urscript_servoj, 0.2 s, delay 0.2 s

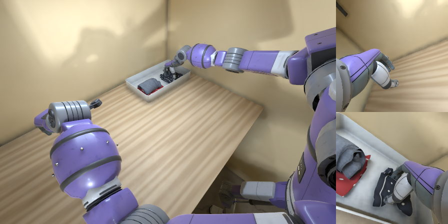R joints 83 38 -46 32 50 -45 13, 658 -477 21, -2 1 -100, 93 -38 -2, 67, tips 15 8 125, 21 86 125, 5 93 125, -12 85 121. L joints 83 26 -43 73 24 -63 34, 727 195 175, 26 1 -97, -96 -5 -26, 35, tips 15 -22 124, 21 -72 125, 4 -72 125, -12 -72 121. Torso joints 440. Base. Camera 275 307 596, 31 -62 -72, -89 -46 2
servoj([1.4424, 0.6564, -0.8004, 0.5533, 0.8757, -0.7865, 0.2266]) # right
rq_move(78) # right
set_thumb([0.015, 0.008, 0.125]) # right
set_index([0.021, 0.086, 0.125]) # right
set_middle([0.005, 0.093, 0.125]) # right
set_ring([-0.012, 0.085, 0.121]) # right
servoj([1.4405, 0.4571, -0.7443, 1.2683, 0.4176, -1.0914, 0.5928]) # left
rq_move(162) # left
set_thumb([0.015, -0.022, 0.124]) # left
set_index([0.021, -0.072, 0.125]) # left
set_middle([0.004, -0.072, 0.125]) # left
set_ring([-0.012, -0.072, 0.121]) # left
set_torso([0.440])
set_base([0.000, 0.000, 0.0000])

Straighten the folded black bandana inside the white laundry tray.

servoj([1.4409, 0.6673, -0.8007, 0.5797, 0.8731, -0.8087, 0.2397]) # right
rq_move(76) # right
set_thumb([0.015, 0.006, 0.125]) # right
set_index([0.021, 0.087, 0.125]) # right
set_middle([0.004, 0.091, 0.126]) # right
